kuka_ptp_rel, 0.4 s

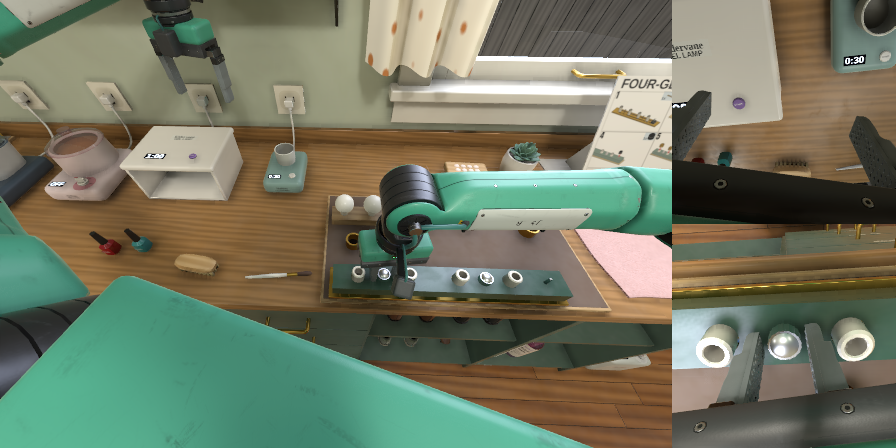R joints 90 18 -92 126 -92 89 -96, 367 8 921, 1 0 -100, -40 92 0, 33. L joints 127 66 -111 93 105 -102 26, 555 468 1119, 0 0 -100, 0 -100 0, 110. Torso joints 583. Base. Camera 126 26 1367, 58 20 -79, 32 -95 0

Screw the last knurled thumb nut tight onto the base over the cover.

R: PTP_REL {A1 -0.03, A2 0.02, A3 0.02, A4 0.05, A5 -0.01, A6 0.00, A7 -2.26}
R: GRIP(0.0)
